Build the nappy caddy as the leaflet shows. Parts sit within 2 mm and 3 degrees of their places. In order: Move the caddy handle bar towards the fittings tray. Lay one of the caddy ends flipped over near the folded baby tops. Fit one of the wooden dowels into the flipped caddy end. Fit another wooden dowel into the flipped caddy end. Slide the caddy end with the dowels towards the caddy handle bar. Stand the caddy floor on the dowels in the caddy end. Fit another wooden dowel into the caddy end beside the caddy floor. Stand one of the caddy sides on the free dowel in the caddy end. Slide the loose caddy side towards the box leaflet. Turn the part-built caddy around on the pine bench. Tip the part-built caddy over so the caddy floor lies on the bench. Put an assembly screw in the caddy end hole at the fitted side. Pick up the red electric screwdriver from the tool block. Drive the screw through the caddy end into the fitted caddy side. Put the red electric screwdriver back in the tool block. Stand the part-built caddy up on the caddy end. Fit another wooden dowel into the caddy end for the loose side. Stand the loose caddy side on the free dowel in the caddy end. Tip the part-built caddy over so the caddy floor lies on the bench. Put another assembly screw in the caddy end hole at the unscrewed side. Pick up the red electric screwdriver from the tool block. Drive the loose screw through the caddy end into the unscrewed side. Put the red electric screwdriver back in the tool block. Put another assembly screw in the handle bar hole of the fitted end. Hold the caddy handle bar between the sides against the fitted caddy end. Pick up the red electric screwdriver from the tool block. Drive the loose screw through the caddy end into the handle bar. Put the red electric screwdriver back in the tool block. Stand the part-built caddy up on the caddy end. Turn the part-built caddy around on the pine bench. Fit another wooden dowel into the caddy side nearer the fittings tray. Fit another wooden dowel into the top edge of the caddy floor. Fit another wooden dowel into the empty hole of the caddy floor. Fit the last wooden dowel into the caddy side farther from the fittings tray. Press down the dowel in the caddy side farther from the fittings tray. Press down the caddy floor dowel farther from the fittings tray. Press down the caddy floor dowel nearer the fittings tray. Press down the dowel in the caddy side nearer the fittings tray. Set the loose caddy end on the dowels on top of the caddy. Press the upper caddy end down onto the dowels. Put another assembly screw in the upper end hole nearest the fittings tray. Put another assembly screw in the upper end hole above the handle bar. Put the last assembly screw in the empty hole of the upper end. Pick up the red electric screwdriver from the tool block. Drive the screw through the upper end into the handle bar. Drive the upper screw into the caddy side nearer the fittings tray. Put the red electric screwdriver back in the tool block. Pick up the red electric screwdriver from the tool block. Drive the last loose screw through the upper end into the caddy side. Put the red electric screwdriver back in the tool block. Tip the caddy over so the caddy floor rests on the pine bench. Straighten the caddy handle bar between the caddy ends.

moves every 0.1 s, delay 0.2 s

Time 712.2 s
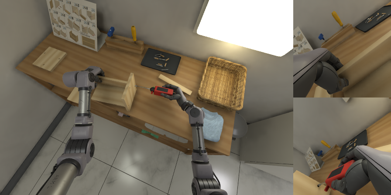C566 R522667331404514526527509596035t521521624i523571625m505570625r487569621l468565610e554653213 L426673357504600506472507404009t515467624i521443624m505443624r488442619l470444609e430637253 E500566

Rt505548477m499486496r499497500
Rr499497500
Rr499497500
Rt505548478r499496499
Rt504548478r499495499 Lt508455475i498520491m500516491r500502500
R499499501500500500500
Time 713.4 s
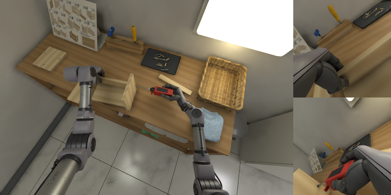C566 R522667330405514527527497596035t520521624i523571625m505570625r487569621l468565610e556653213 L426673357502600500472500404009t515467624i521443624m505444624r488443619l470444609e431635256 E500566

R499499501501500500500
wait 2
R499498500504500499500t501547478r499495499
R499498500507499499500
R499499499509499498500
R499499500509499498500
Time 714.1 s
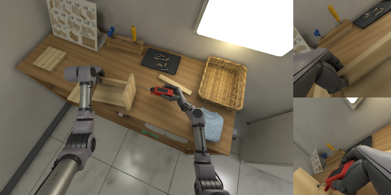C566 R522667330405514528527492596035t520521624i523572625m505570625r487568621l468565610e557653213 L426673357502600500472500404009t515467624i521443624m505444624r488443619l470444609e431635256 E500566

R499499500507500498500t498547478r500496499
Lt508455474m500515492
hold
Rt496547479i498471490r500497499
hold
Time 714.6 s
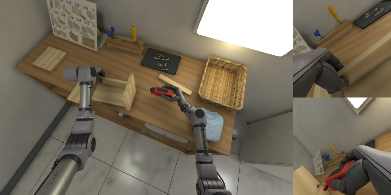C566 R522667330405514529526484595035t521521624i523572625m505569625r487566621l468565610e558653213 L426673357502600500472500404009t515467624i521443624m505444624r488443619l470444609e431635256 E500566

Rt495547479r500497499
hold
R498498500506499499500t494547479
R498498500509499498500
R499498500511499497500
R499498500510500497500
R499498500508500498500t494546479
hold
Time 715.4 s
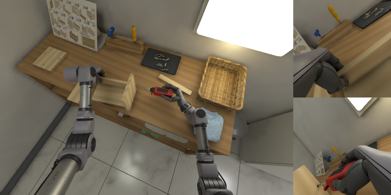C566 R522667330405513529525475594033t519523624i523572625m505571626r487567621l468565610e560653214 L426673357502600500472500404009t515467624i521443624m505444624r488443619l470444609e431635256 E500566

Rt496543480i499478492m500480493r500494499
hold
hold
R497503500496499501500
R497503501491500502500 Lt508454473m500514492r500502500
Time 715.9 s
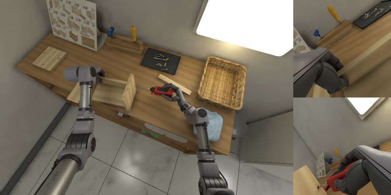C566 R522666330406513530525471592030t517525624i522566624m505574627r487568622l468565610e560652214 L426674357502600500472500404009t515467624i521443624m505443624r488443619l470444609e431635257 E500566

R498500501488500503500t496542480i499480493m500479492r500493498
R499497502488500503500
R499498502488500503500
R499498502489500503500t503542481i499482493m500477491r500489497l500498499
R499499500493499502500
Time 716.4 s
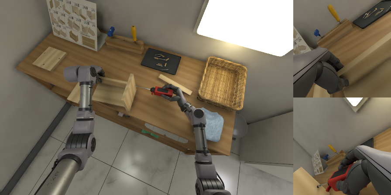C566 R522667331405513528528493596030t509524623i522564624m505574627r487573622l468567610e556653213 L426673357502600499472500404009t515467624i521443624m505443624r488442620l470444609e431635256 E500566

Rt507542481i499485494r500489497l500495499
Rt509543481i499486495m500479492r500489497l499497500
Rt510544481r500490497l499497500
Rr500490497l499497500
Rt511544480r500490497l499496499
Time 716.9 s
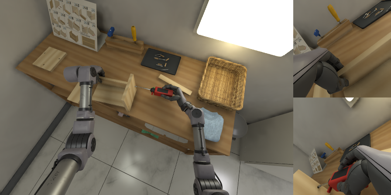C566 R522667331405513527528500596030t507523623i522563624m505574626r487573622l468567609e555653213 L426673357502600499472500404009t515467624i521443624m505443624r488442620l470444609e431635256 E500566

Rr500491498l498496499 L501500500501500500500
R499500500498499500500t511544480r500491498l498497499 L501500500504500499500
R499500501496499500500r500492498l498498500 L500500499507499498500
R499499501495499500500t510544480r500492498l497499500 L500500498510499497500
R499500501495500500500t510544480r499492498l497499500 L500500498511500497500
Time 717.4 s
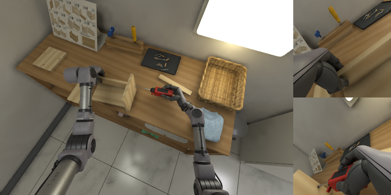C566 R522667331405513527527502596030t510524623i522563624m505574626r487572621l468565609e555653213 L426673357503600504472505404009t515467624i521443624m505443624r488442620l470444609e431637254 E500566

R499500500495500501500t511544480m500478492r499492498l497498500 L500500499511500497500
R499500501495499501500r499492498l497498500 L500500499510499497500
R499500501494499501500t513544480i499486495r499491498l497498500 L501500499511499497500
R499500501494500501500r499491498l497498500 L500500500511500497500t508456474i498522489m500516492r500506498
R499500500494500501500t514544480r499491498l497497500 L500500499511500497500
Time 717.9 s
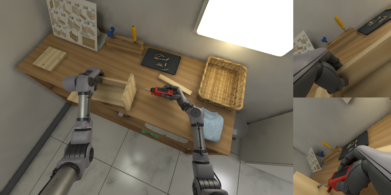C566 R522667331404513526527510596029t508523623i522562624m505574626r487573622l468567609e554653213 L426673357509597522473524407009t515465624i521441625m505441625r488440621l470444609e428642246 E500566

R499501500494499501500t515545479r499491498l496497500 L500500499511499498500
R499501501495499500500t516545479i499487495r499491498l496497500 L500500500508499498500
Rt517545479r499491498l496497499
Rt518545479r499491498l496497499 L500499501t508458476i498525488m500518490r500509496
R499500500m500478491r499491498l496497500
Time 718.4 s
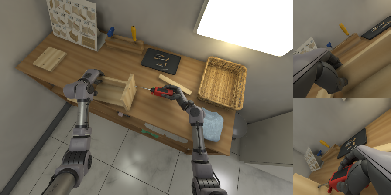C566 R522667331404513525527515595029t509524623i522563624m505574626r487573621l468567609e553653214 L426674357512593534474536410009t515464623i522440625m505440626r488438622l470444609e426644240 E500566

Rr499492498l495498500
Rt516545478r499492498l495498500
Rr499492498l495498500
R496501501r499492498l495498500
R495501501t516545478r499492498l495498500
R493501501t517545478r499492498l495498500
R493501501r499492498l494498500
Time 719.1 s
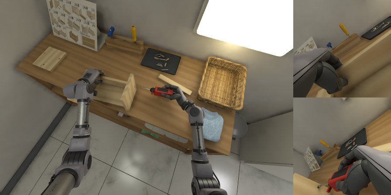C566 R522667331404513525527515595029t511524623i522563624m505574626r487572621l468566609e553653214 L426674357512593534474536410009t514464623i522440625m505440626r488437622l470444609e426644241 E500566

R493501501r499492498l494498500
Rt517545478r499492498l494498500 Lt509459477
R493501501i499487496r499492498l494498500
Rt518545478r499492498l494498500
R493501501r499492498l494498500
R493501501r499492498l494498500
Rr499492498l494498500
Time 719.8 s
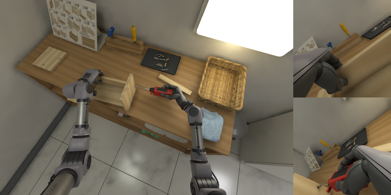C566 R521667331404513526527514595029t513524624i522563624m505574626r487572621l468566609e552653214 L426673358512593534474536410010t514464623i522440625m505440626r488437622l470444609e426644241 E500566

R493501501r499492498l494498500
R492501501r499492498l494498500
Rr499492498l493498500
Rr499492498l493498500
R492501501t507544479i499482493m500482494r500494499l500498500 Lt510459477r500510495
hold
R492501502
hold
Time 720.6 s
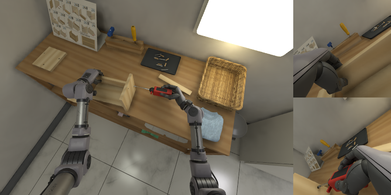C566 R521667332404513526527515595029t511524623i522563624m505574626r487573621l468567609e552653214 L425673358511593534474536410010t514464623i522440625m505440626r488437621l470444609e425644241 E500566

hold
Rt512544480m500481494r501493499l500498500
R492501501
hold
hold
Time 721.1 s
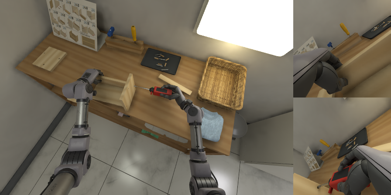C566 R521667332404514526528515595028t505523623i522560623m505574626r487575622l467570609e551653214 L425673358511593534474536410010t514464623i522440625m505440626r488437621l470444609e425644241 E500566

hold
Rt517546480i499491496r501493499l500497500 Lt511459477m500519489r500509496
R492501501i500500501l500497500
R492501501i500505503m500484496l500497500
Rt523548480l500497500
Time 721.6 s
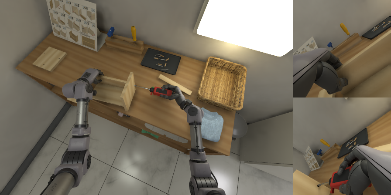C566 R520667332404515525527513595023t498521622i521548618m505572624r487577622l467570609e551653214 L425673358511593534474536410010t515464623i522439625m505440626r488437621l470444609e426644241 E500566

Rt520547480i500498498m500484496r501493499l500497500 L505502498502500499500
hold
hold
R492501501i500500501l500497500
hold
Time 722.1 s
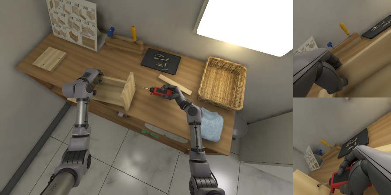C566 R520667332404515525527513595023t498522622i521548618m505572624r486578622l467571609e551653214 L425673358511594534474535410010t515464623i522439625m505440626r488437621l470444609e426644241 E500566

Ri500499500
hold
hold
hold
hold
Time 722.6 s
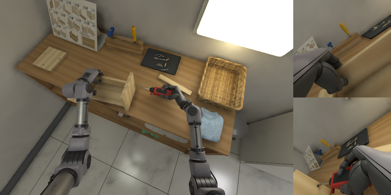C566 R520667332404515525527513595023t498522622i521547618m505572624r486578622l467571609e551653215 L425673358511594534474535410010t515464623i522439625m505440626r488437621l470444609e426644241 E500566

hold
hold
hold
R492501501
hold
hold
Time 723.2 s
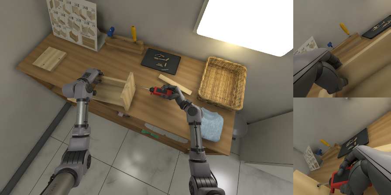C566 R520667332404515525527513595023t498522622i521547618m505572624r486578622l467571609e551653215 L425673358511593534474536410010t515464623i522439625m505440626r488437621l470444609e426644241 E500566

hold
Lt510460478r500510495
hold
hold
Lt507457473i498525488m500516492r500505498
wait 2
L505501499
Lt509459475
hold
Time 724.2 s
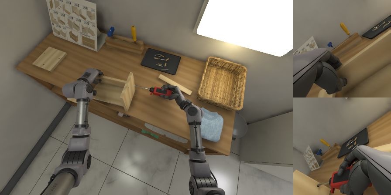C566 R520667332404515525527513595023t498522622i521547618m505572624r486578622l467571609e551653215 L425673358511593534475536410009t513463623i522438625m505439627r488436621l470444609e426644241 E500566

R492500501
hold
hold
hold
hold
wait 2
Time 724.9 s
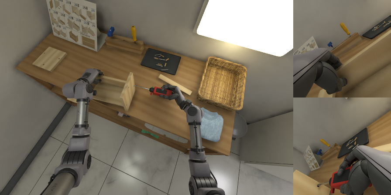C566 R520667332404515525527513595023t498522622i521547618m505572624r486578622l467571609e551653215 L425673358511593534475536410009t513463623i522438625m505439627r488436621l470444609e426644241 E500566

hold
R494500500500500502500 L505501499500501499500
R497500499503500501500 L505501499498501500500
R499501498504500501500 L506501500495501501500
R501500498504500500500 L506501500492501502500t510459475i498526487m500518490r500507498
R501500498505500500500t518545481m500481495 L505501500490501502500
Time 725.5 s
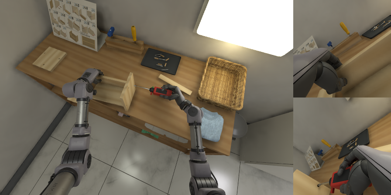C566 R520667331405515526527508596023t499522622i521548618m505573625r486578622l467571609e552653214 L425673358510594531474533409009t513463623i522439625m505439627r488436621l470444609e427643243 E500566

R500500498506500499500 L504501500489501502500
R498500499506499499500 L504500500489500502500
R498500499505499499500t513543481i500496498m500479494 L503500500489500503500
Lt510457474i498524489m500516493
L503500500497500500500
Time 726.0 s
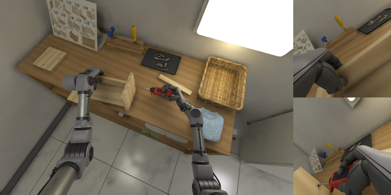C566 R521667330405514527527495596023t503524622i521549619m505575625r486578622l467570609e555653213 L426673357506599514473515405009t514464623i522440624m505440625r488438621l470444609e429639251 E500566

hold
Rt512543481l501498500
Lt510456472i498522490m500514493
Rt511543481i500497498l501498500 L503501499
R498499501500500500500 L503501499499500500500
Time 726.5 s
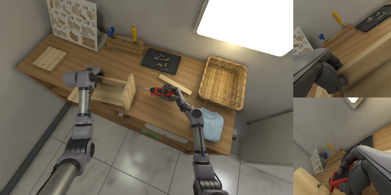C566 R521667330405514527527494596022t502524622i521548619m505575625r486578622l467570609e555653212 L426673358505599510473511404009t515465624i522441624m505441625r488439621l470444609e430638252 E500566

R498500501503500499500
R499500500506499499500t510542482i500499500l501498500
R500500500506499499500
R502499500504500499500
R503499499t508541482m500478493l502498500
R505500499499500499500t507541482i500498499l502498500
